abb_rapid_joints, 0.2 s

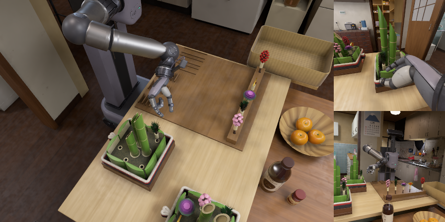R joints 142 58 25 111 55 95 4, 490 -423 157, 63 -43 -65, -54 -84 3, 13, tips 12 21 105, 13 57 106, 5 36 63, -8 34 56. Torso joints 692. Base. Camera 733 -823 851, -29 48 -83, 89 46 -4
MoveAbsJ [141.9,58.4,24.6,111.5,54.6,95.5,3.9], vmax, fine, tool0;
g_MoveTo 13.0;
Set_thumb [12.3,21.1,104.8];
Set_index [12.8,56.9,105.6];
Set_middle [5.5,36.4,62.6];
Set_ring [-8.4,34.0,55.6];
Set_torso [692.3];
Set_base [0.0,0.0,0.0];

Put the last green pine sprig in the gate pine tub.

MoveAbsJ [136.0,53.4,27.9,109.1,51.0,84.5,1.1], vmax, fine, tool0;
g_MoveTo 12.9;
Set_thumb [12.5,21.0,104.7];
Set_index [12.8,57.0,105.5];
Set_middle [5.4,36.4,62.7];
Set_ring [-8.4,34.0,55.7];
Set_base [0.0,-0.1,0.0];
